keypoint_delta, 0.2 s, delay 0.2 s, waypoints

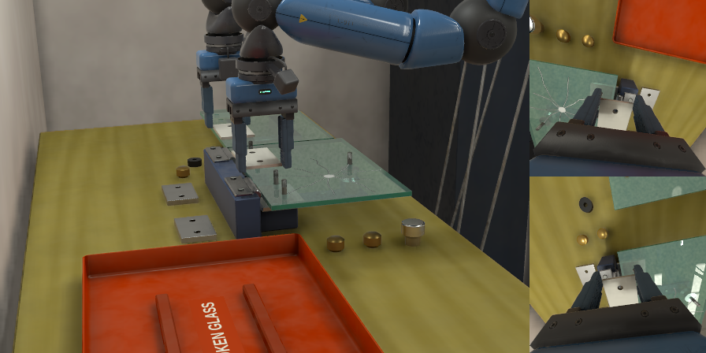R -77 334 1441, 0 100 0, 97 0 22, 57. L -12 334 1160, 0 100 0, -97 0 -22, 57. Base. Camera 454, -1 30 96, 100 3 0

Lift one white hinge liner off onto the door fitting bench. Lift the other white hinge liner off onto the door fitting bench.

R458503488513500502488500497 L459503496512499503487500497 B500501500
